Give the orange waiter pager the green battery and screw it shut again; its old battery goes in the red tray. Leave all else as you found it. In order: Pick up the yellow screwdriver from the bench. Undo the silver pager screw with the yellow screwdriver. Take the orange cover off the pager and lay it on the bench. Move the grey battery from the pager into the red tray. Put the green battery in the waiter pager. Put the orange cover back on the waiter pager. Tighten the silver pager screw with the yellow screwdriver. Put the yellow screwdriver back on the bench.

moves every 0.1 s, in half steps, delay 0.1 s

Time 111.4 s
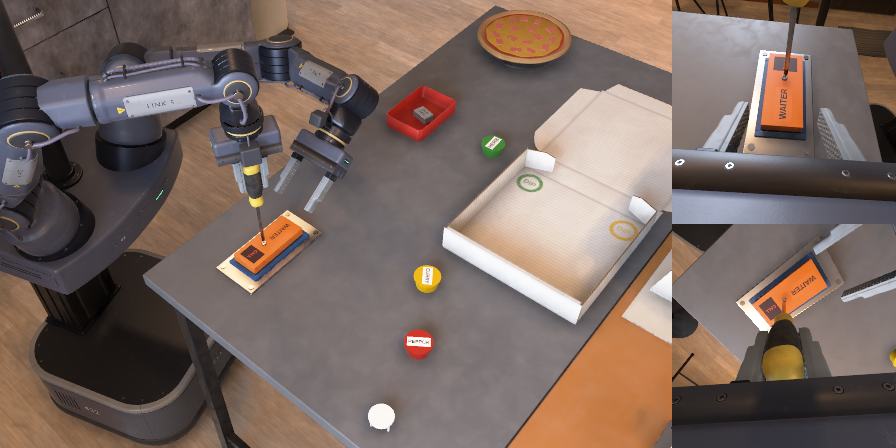C547 R458722480500600501587500549029e381665463 L472748496446557439425500566070e463735595

R498498500500374500500
R498498500500374500500
R498498500500374500500
R498498500500374500500e511518480
R498500500500376500500
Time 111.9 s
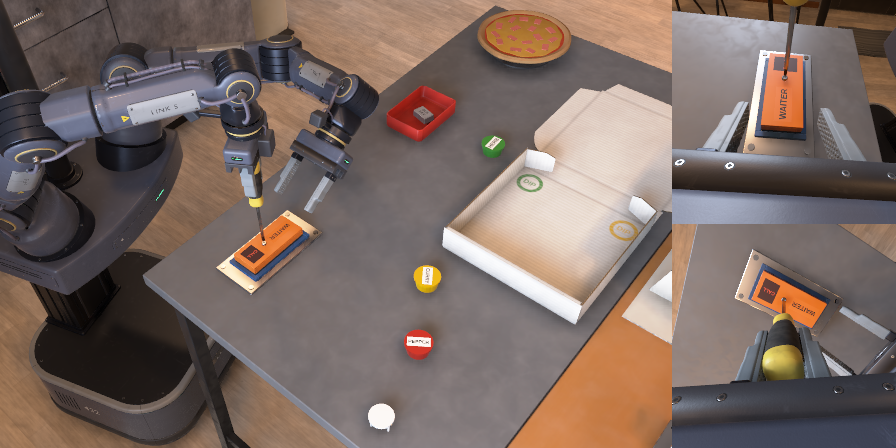C547 R458722480499600500496500600029e383668458 L472748496446557439425500566070e463735595

R498500500500374500500
R496498501500376500500
R496498501500376500500e511520482
R498498500500374500500
R500498500500376500500
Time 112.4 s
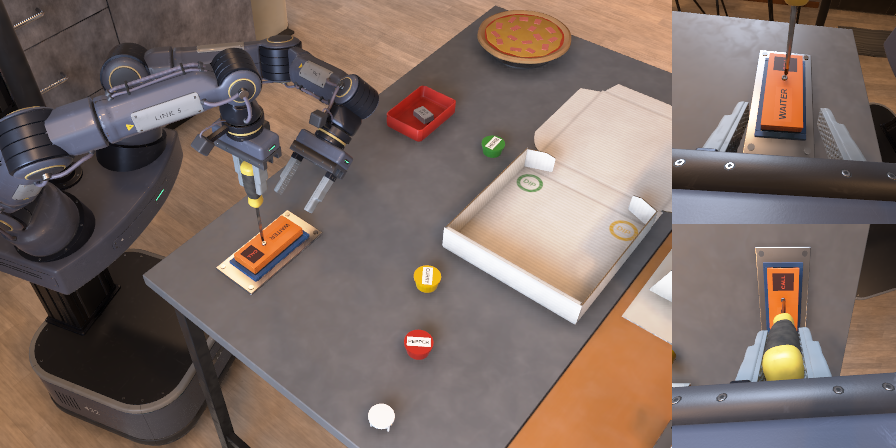C547 R458722480499600499409500541029e385672454 L472748496446557439425500566070e463735595

R498498500500374500500
R498500500500376500500e509520479
R498498500500374498500
R498498502500374498500
R498498502500376500500
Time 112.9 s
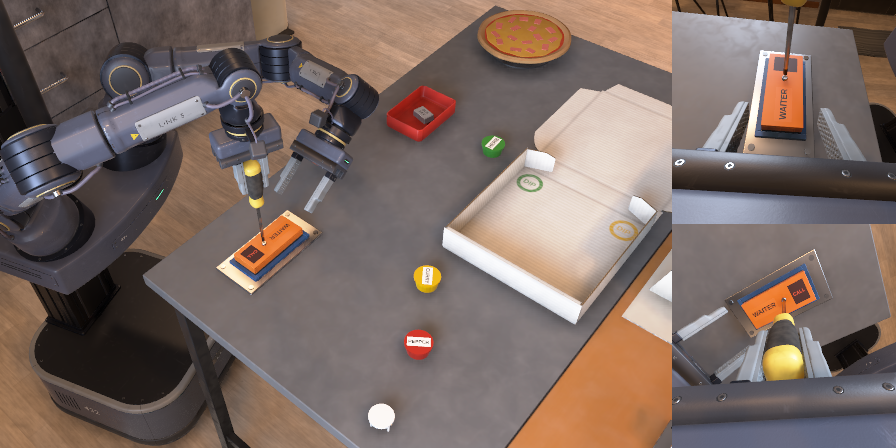C547 R458722480501600499422500437029e387676449 L472748495446557439425500566070e463735595

R498500500500390500500e512524486
R498502500500410500500
R496508499500448500500
R498510502500486500500
R498508502500544500500
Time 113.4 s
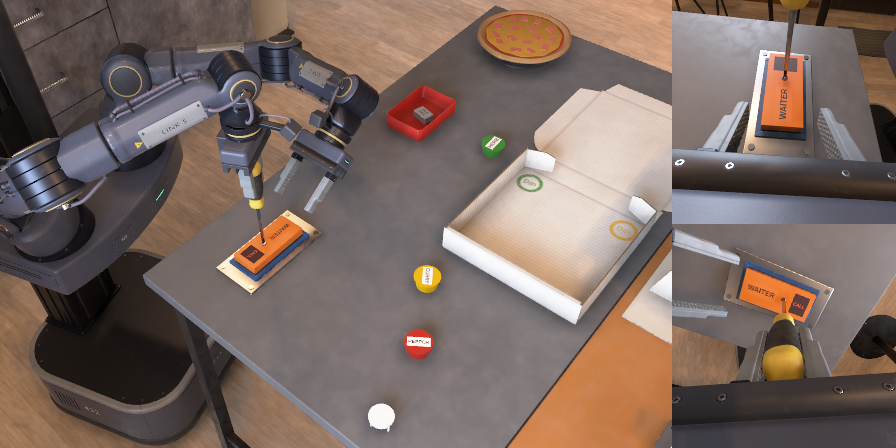C547 R458724480501600500474500403029e388680447 L472748496446557439425500566070e463735595

R498504500500594500500
R498502500500622500500
R498502500500628500500e496486513
R498502502500628500500
R498502500500628500500
